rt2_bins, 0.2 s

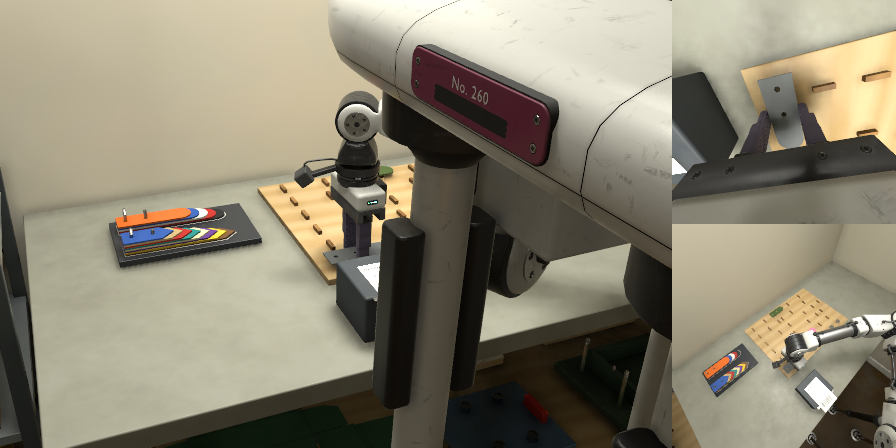R 620 -14 35, -1 0 -100, 100 -1 -1, 39. Base. Camera -343 438 620, 82 -35 -45, -39 -92 1

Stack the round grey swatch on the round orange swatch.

0 131 130 144 128 128 128 187 128 128 128
